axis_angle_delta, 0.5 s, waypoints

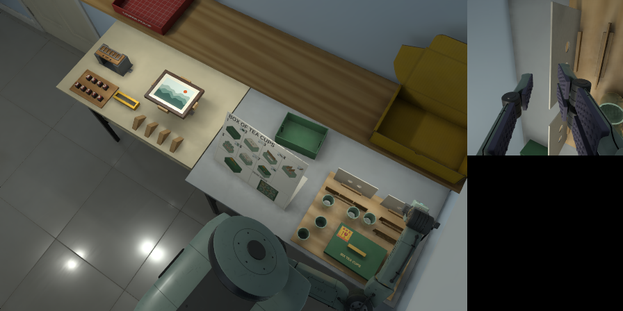R 739 -319 208, 50 7 -86, -86 -11 -51, 30. Base. Camera 39 -130 1763, 25 30 -92, 65 -76 -7

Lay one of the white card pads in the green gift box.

position: 2.5 0.3 -4.0; rotation: -0.13 0.99 0.01 24.7; gripper: 2.0
base: 0.0 0.0 0.0
